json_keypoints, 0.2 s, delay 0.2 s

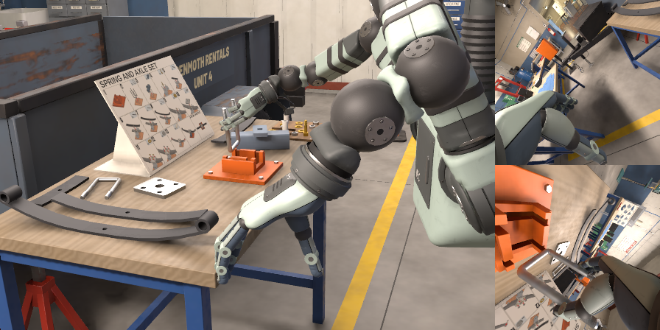R 546 -564 954, 83 -32 -45, 28 95 -15, 62, tips 14 2 104, 20 81 105, 5 72 105, -8 36 47. L 370 422 1058, 0 0 -100, -100 0 0, 81, tips 13 10 103, 18 -89 104, 3 -89 105, -11 -90 102. Base. Camera 330 1003 1388, 10 -94 -34, -99 -10 -3
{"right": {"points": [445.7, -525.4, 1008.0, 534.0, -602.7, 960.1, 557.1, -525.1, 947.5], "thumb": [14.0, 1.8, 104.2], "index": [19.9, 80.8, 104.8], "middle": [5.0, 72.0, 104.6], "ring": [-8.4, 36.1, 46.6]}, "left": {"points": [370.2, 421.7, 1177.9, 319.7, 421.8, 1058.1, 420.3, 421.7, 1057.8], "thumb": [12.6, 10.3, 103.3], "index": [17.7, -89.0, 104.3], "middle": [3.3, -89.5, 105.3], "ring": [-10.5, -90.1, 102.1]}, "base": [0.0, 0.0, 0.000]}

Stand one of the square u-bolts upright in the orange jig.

{"right": {"points": [443.3, -525.0, 990.6, 535.6, -596.1, 946.4, 554.0, -532.6, 933.8], "thumb": [14.4, 36.9, 99.2], "index": [17.6, 56.4, 104.7], "middle": [4.9, 61.5, 103.5], "ring": [-8.3, 36.1, 46.5]}, "left": {"points": [370.1, 422.0, 1177.9, 319.6, 421.8, 1058.0, 420.2, 421.8, 1057.8]}, "base": [0.1, -0.2, 0.000]}
